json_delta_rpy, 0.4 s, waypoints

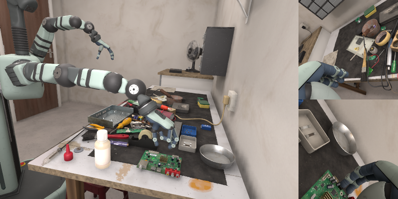R 500 -761 59, -3 -11 -99, 72 -69 6, 32, tips 13 17 104, 20 61 105, 5 62 105, -9 34 55. L 495 -41 300, 0 0 -100, -100 0 0, 81, tips 13 10 103, 18 -89 104, 3 -89 105, -11 -90 102. Camera 213 -1147 343, 48 83 -27, 87 -48 6

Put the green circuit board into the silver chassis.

{"right": {"position": {"x": -2.2, "y": -10.6, "z": -43.3}, "rotation": {"roll": -1.1, "pitch": -0.3, "yaw": -1.7}, "grip": 0.40, "thumb": {"thumb_x": 0.1, "thumb_y": -0.3, "thumb_z": 0.0}, "index": {"index_x": 0.1, "index_y": 0.2, "index_z": 0.0}, "middle": {"middle_x": 0.0, "middle_y": 0.2, "middle_z": 0.1}, "ring": {"ring_x": 0.0, "ring_y": -0.6, "ring_z": 0.0}}, "left": {"position": {"x": -0.1, "y": 0.4, "z": 0.0}}}
